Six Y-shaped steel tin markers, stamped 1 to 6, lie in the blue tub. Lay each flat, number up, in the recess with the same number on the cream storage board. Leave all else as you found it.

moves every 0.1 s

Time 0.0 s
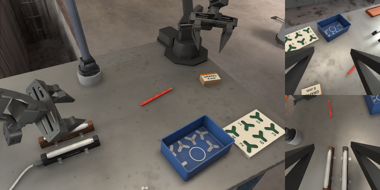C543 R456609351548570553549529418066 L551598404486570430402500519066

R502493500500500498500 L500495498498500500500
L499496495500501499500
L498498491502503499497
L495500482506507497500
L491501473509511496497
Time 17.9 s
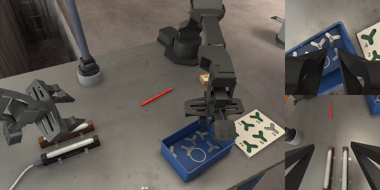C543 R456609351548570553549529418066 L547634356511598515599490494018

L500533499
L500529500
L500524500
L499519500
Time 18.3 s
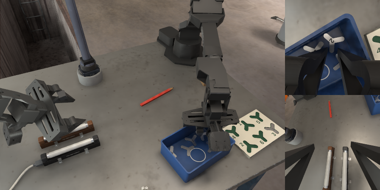C543 R456609351548570553549529418066 L548645356511598515599490493018

L499513499
L498508499
hold
L498500499
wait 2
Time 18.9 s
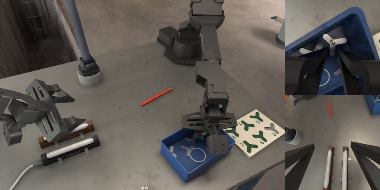C543 R456609351548570553549529418066 L548648356511598515599490493018

L498500499499500500482
hold
hold
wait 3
L500488496499500500500
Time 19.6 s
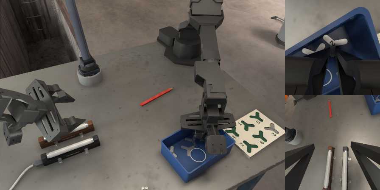C543 R456609351548570553549529418066 L547648356511598514599490492009

L499475493498500500500
L500450490496500500500
L502429487494500500500
L514423486494503500500
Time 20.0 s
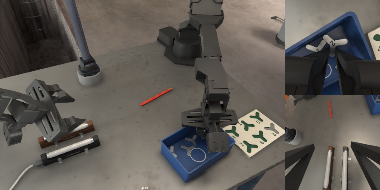C543 R456609351548570553549529418066 L546641355512598516599490492009

L529427485494506500500
L547445483493511500500
L562464481493514499500
L569480480493517499500
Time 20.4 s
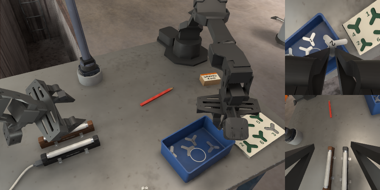C543 R456609351548570553549529418066 L557626351513599511597490480009

L569493480494518498500
L560511482497516499500
L547525484499512499500
L529534489502507500500
